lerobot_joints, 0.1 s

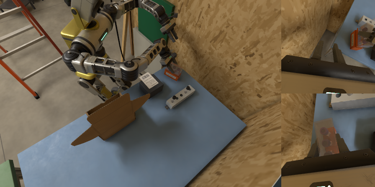R joints 91 0 -98 76 -126 80 105, 564 55 936, 62 -7 -78, -33 -93 -17, 44. L joints 68 73 -62 119 -114 57 29, 512 266 1007, 69 -24 -68, -34 -94 0, 29. Torso joints 380. Base. Camera 533 -597 1656, -16 48 -86, 95 30 -1
{"right_j1.pos": 90.8, "right_j2.pos": -0.1, "right_j3.pos": -97.6, "right_j4.pos": 76.2, "right_j5.pos": -126.0, "right_j6.pos": 80.0, "right_j7.pos": 104.7, "right_grip.pos": 40, "left_j1.pos": 68.3, "left_j2.pos": 72.6, "left_j3.pos": -62.0, "left_j4.pos": 118.7, "left_j5.pos": -113.8, "left_j6.pos": 57.2, "left_j7.pos": 29.5, "left_grip.pos": 26, "t1.pos": 379.7, "forward.pos": 0.0, "left.pos": 0.0, "turn_left.pos": 0.0}

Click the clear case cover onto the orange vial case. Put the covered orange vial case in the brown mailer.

{"right_j1.pos": 90.9, "right_j2.pos": -3.1, "right_j3.pos": -97.6, "right_j4.pos": 70.9, "right_j5.pos": -123.2, "right_j6.pos": 81.5, "right_j7.pos": 100.3, "right_grip.pos": 31, "left_j1.pos": 68.3, "left_j2.pos": 72.6, "left_j3.pos": -62.0, "left_j4.pos": 118.7, "left_j5.pos": -113.7, "left_j6.pos": 57.2, "left_j7.pos": 29.4, "left_grip.pos": 26, "t1.pos": 379.8, "forward.pos": 0.0, "left.pos": 0.0, "turn_left.pos": 0.0}
